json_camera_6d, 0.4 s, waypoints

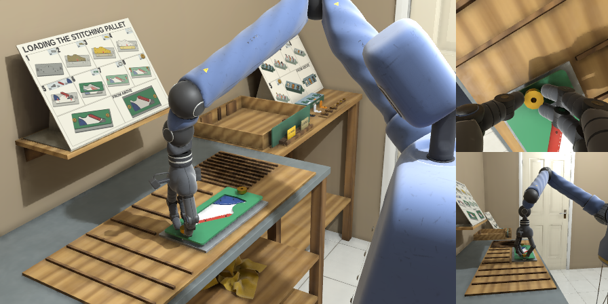R -111 191 1511, 4 92 39, -41 -35 85, 22, tips 0 -23 176, 15 22 178, -15 21 178. Base. Camera 826, -3 -92 -39
{"arm": {"position": [-0.111, 0.191, 1.511], "rotation": [-0.913, 0.190, -0.360, -0.405, -0.346, 0.846], "gripper": 0.022, "thumb": [0.000, -0.023, 0.176], "index": [0.015, 0.022, 0.178], "middle": [-0.015, 0.021, 0.178]}, "base": [0.000, 0.000, 0.000]}

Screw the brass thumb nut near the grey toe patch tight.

{"arm": {"position": [-0.112, 0.191, 1.512], "rotation": [-0.986, 0.098, -0.138, -0.165, -0.378, 0.911], "gripper": 0.004, "thumb": [0.000, -0.016, 0.174], "index": [0.015, 0.017, 0.176], "middle": [-0.015, 0.014, 0.176]}, "base": [0.000, 0.000, 0.000]}
